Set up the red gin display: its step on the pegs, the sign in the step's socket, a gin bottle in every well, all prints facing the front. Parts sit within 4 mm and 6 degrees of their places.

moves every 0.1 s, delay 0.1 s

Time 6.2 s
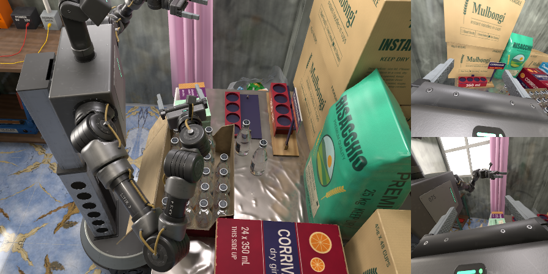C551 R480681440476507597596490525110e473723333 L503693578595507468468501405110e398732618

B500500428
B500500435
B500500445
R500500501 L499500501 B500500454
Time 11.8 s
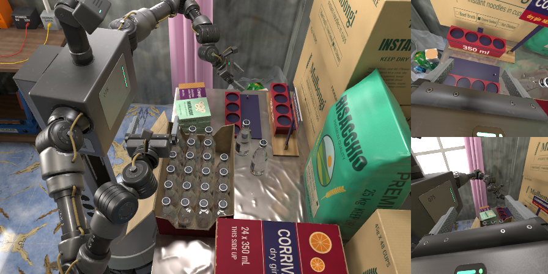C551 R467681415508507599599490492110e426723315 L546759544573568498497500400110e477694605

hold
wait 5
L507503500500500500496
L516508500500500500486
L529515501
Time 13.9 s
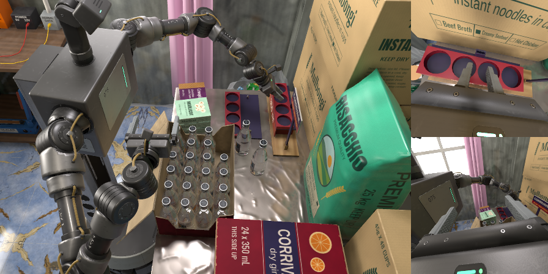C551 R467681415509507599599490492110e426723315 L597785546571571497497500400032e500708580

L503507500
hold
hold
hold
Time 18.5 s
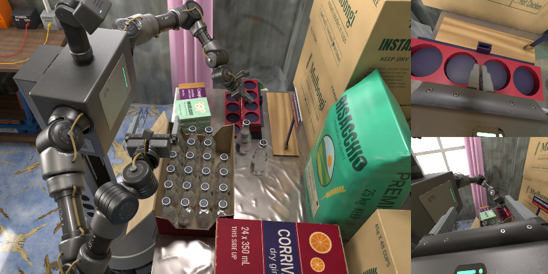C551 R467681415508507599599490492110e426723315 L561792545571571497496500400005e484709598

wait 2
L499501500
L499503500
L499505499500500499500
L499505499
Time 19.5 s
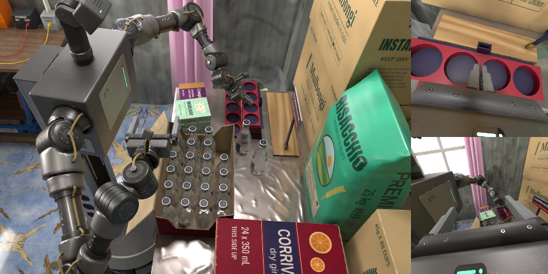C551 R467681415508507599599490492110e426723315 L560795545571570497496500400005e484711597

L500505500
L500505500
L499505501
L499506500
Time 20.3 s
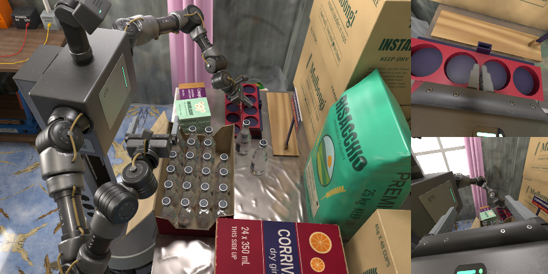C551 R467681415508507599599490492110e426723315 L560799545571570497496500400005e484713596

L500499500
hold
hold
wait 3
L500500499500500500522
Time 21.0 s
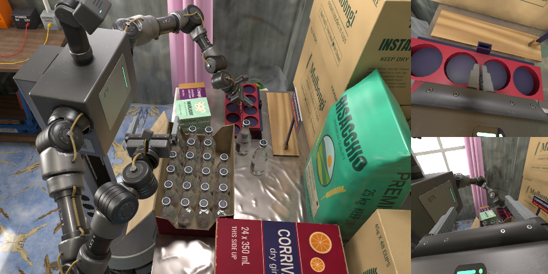C551 R467681415508507599599490492110e426723315 L560799545571570497496500400005e484713596

hold
hold
hold
L500498500
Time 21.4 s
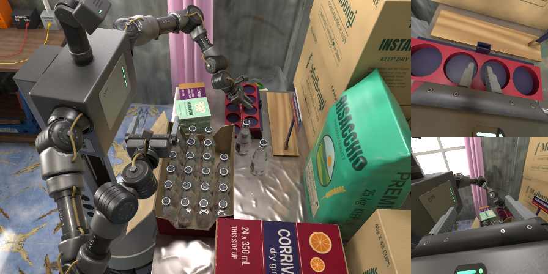C551 R467681415508507599599490492110e426723315 L560799544571570497496500400027e485713596

L500489500
L500476499
L502461495
L506454487500500499504
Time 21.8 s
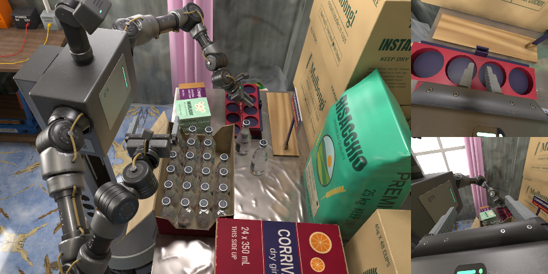C551 R467681415508507599599490492110e426723315 L560794544571570497496500400027e484711597

L514457471
L521465457500500498506
L526471447
L527474446501499498505e541494456
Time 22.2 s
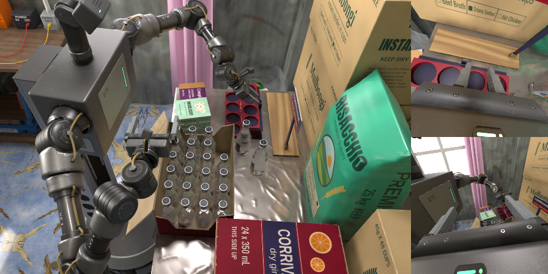C551 R467681415508507599599490492110e426723315 L566778533572569497496500400036e489706594

L527473445500500497500e538493452
L526474447500500497505e534493452
L526473447500500497500e531493450
L526474447500500498503e529492449
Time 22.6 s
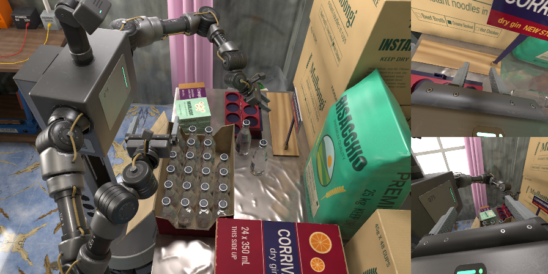C551 R467681415508507599599490492110e426723315 L576769513575567497496500400046e503704577

L525475448500500498500e525491448
L523480455500500498500
L521490469
L517501485
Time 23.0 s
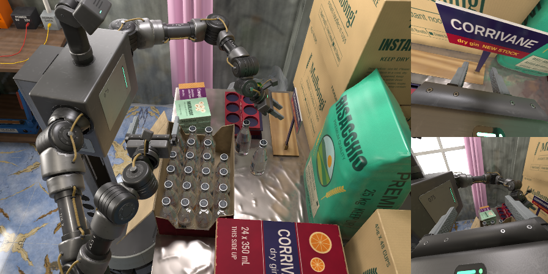C551 R467681414508507599599490492110e426723315 L585760494576564497496500400049e513701558

L510504496
hold
hold
hold
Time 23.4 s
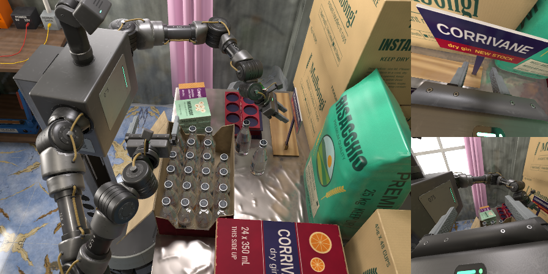C551 R467681415508507599599490492110e426723315 L589761492577564497496500400049e514701553

hold
hold
hold
hold
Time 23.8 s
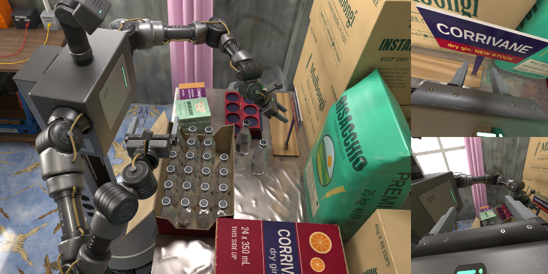C551 R467681414508507599599490492110e426723315 L588761492577564497496500400049e514701554

hold
hold
L499500501
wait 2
L500500500
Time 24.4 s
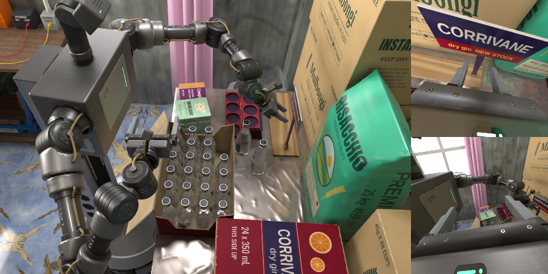C551 R467681414508507599599490492110e426723315 L588761492577564497496500400049e514701554

hold
L502501499
L508506500
L514511500500499500497
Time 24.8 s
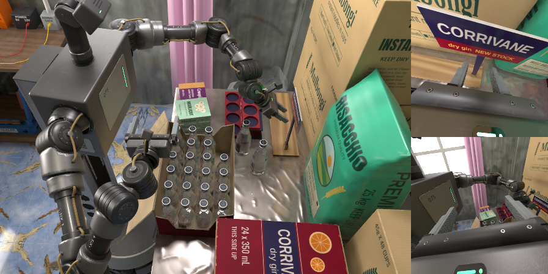C551 R467681414508507599599490492110e426723315 L589761492577564497496500400049e514702554

L518514500
L518513500500500500496
L517513500
L515512500500500500497
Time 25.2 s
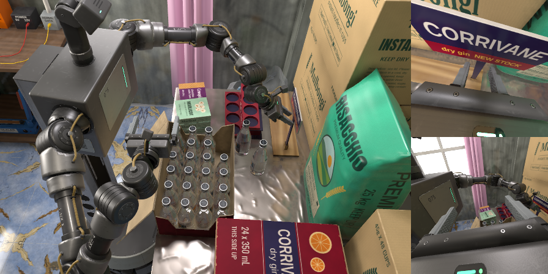C551 R467681414508507599599490492110e426723315 L595767492576565498497500400043e515704551

L513511500
L510508500
L506505500
hold
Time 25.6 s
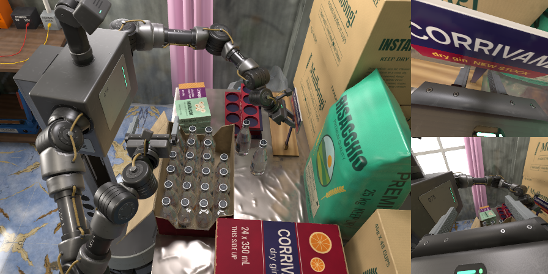C551 R467681414508507599599490492110e426723315 L600770492576565498497500400040e515706547

hold
L499500500500500499460
hold
hold
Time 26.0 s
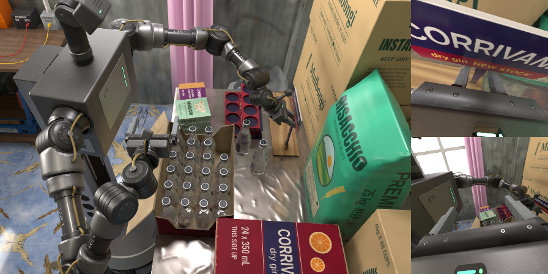C551 R467681415508507599599490492110e426723315 L600771492577564498497500400032e515706547

hold
hold
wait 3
L500492500
L500483500
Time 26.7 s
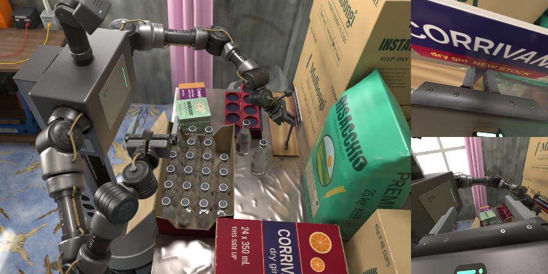C551 R467681415508507599599490492110e426723315 L600771492577564498497500400019e515706547

L500472500
L500466500
L500455501
L499448503500500501500
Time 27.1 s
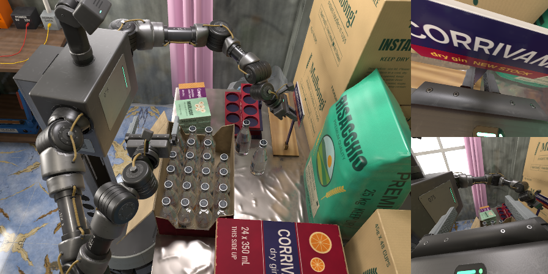C551 R467681415508507599599490492110e426723315 L600760492577564498497500400019e516702548

L493446514
L486455527e494473528
L479471543e488481544
L474487553500500501500
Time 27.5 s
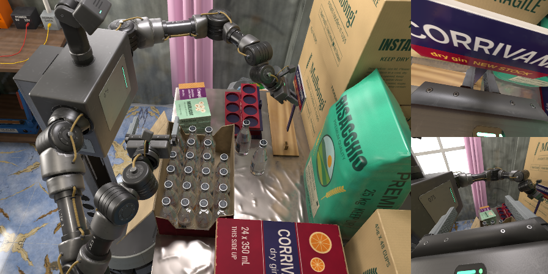C551 R467681414508507599599490492110e426723315 L597742498577564498497500400019e515692554

L471499558
L471502557
L471502556
L471502556500500501500
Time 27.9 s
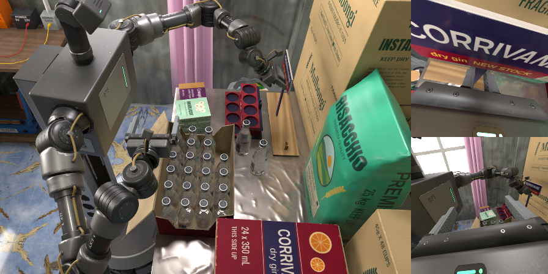C551 R467681415508507599599490492110e426723315 L587741519576565497497500400019e507690574

L471502556
L473503553
L478506542
L485509528
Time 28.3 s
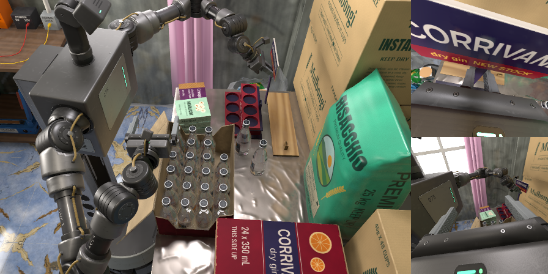C551 R467681415508507599599490492110e426723315 L576741539576565497497500400019e493691592

L493508514
hold
hold
hold
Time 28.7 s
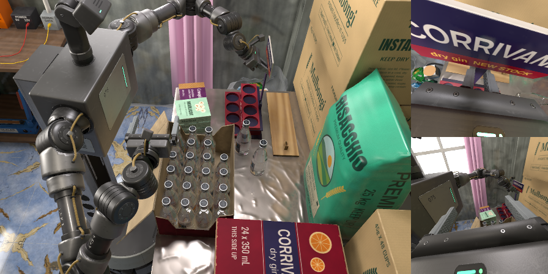C551 R467681415508507599599490492110e426723315 L574744545576565497497500400019e486692599

hold
L499501500
L499503499
L499506499
L499506499
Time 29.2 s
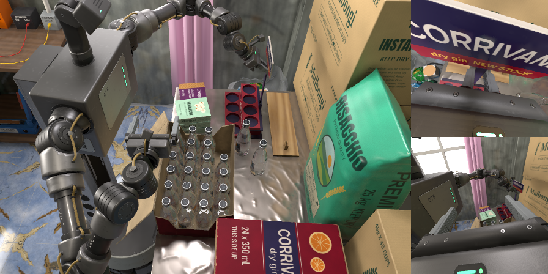C551 R467681415508507599599490492110e426723315 L574744544576565497497500400019e486692598

L499507500
L499506500
L499506500501500500500
L499506500
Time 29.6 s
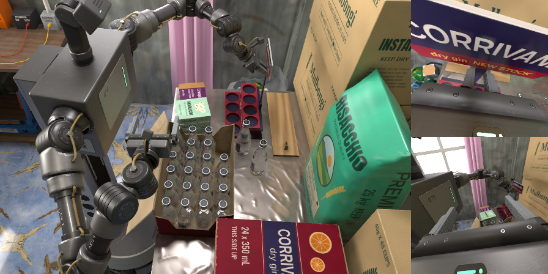C551 R467681415508507599599490492110e426723315 L573747544576565497497500400019e486693599

L500506499
L500507500
L500507500
L499507501
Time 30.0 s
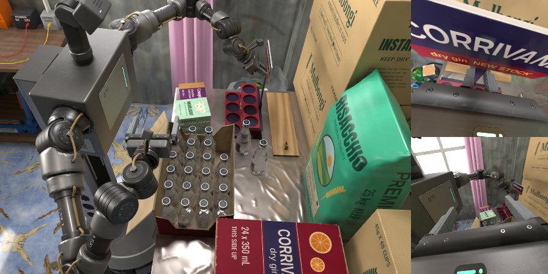C551 R467681414508507599599490492110e426723315 L573749544576565498497501400019e486695598

L499505500
L499506500
L499506500
L500507500e501499500
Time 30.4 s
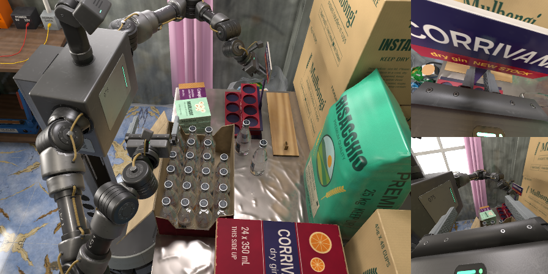C551 R467681415508507599599490492110e426723315 L573752544576565498497501400019e486696599

L500506500
L500506500
L499506500
L499507500
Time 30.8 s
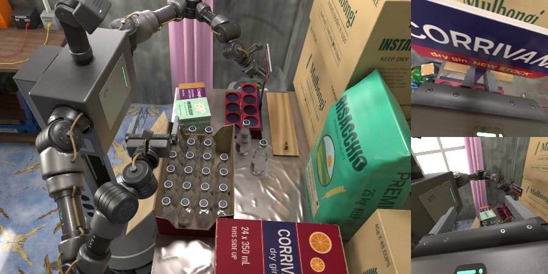C551 R467681415508507599599490492110e426723315 L573754544576565498497501400019e486696598

L499507500
L499506500
L500504500
hold
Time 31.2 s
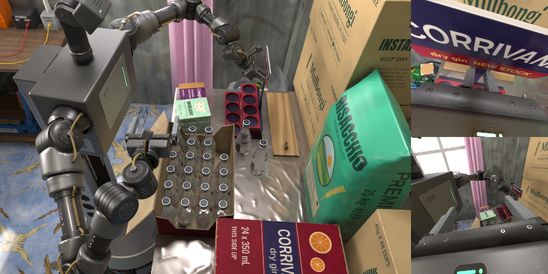C551 R467681415508507599599490492110e426723315 L573757544576565498497501400019e486697598

hold
hold
L500500500
hold
hold
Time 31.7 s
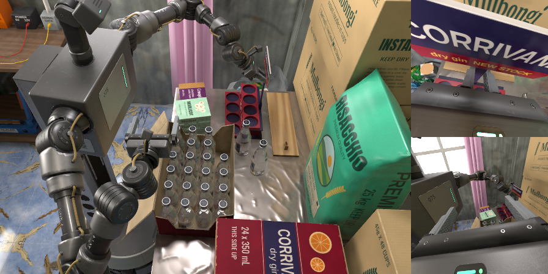C551 R467681415508507599599490492110e426723315 L573757544576565498497501400019e486697598

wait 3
L500500500500500500535
hold
hold
L499500500
